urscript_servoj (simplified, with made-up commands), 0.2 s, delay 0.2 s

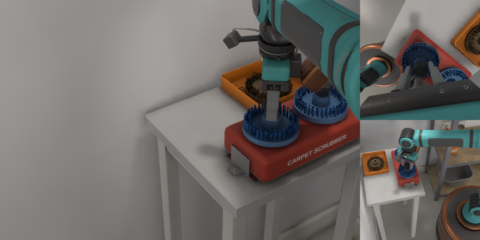R joints 21 -7 108 0 78 106, 551 -189 126, 0 0 -100, 79 -61 0, 43. Camera -140 375 753, 71 -37 -60, -49 -87 -3
servoj([0.3698, -0.1163, 1.8859, 0.0045, 1.3689, 1.8575])
rq_move(156)

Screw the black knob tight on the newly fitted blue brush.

servoj([0.3701, -0.1152, 1.8853, 0.0032, 1.3705, 0.8488])
